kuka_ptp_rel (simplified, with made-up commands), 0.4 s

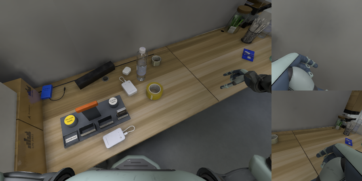R joints 149 21 -48 116 -49 6 5, 474 -402 983, 28 50 -82, 86 -50 -1, 48, tips 12 -2 105, 12 81 105, 5 37 62, -9 34 55. L joints 170 30 71 99 79 -7 69, 477 142 1401, 78 -55 -30, -50 -84 23, 43, tips 13 -1 105, 13 -77 106, 5 -37 62, -8 -33 55. Torso joints 703. Base. Head 0 56. Camera 125 -1 1424, 56 0 -83, 0 -100 0

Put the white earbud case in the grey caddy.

R: PTP_REL {A1 0.24, A2 -0.12, A3 -0.18, A4 0.36, A5 -0.08, A6 0.06, A7 -0.21}
R: GRIP(47.6)
L: PTP_REL {A1 0.22, A2 0.22, A3 0.08, A4 0.24, A5 0.13, A6 -0.08, A7 0.04}
L: GRIP(43.2)
SET_base({forward 81.1, left -36.5, turn_left -2.63})
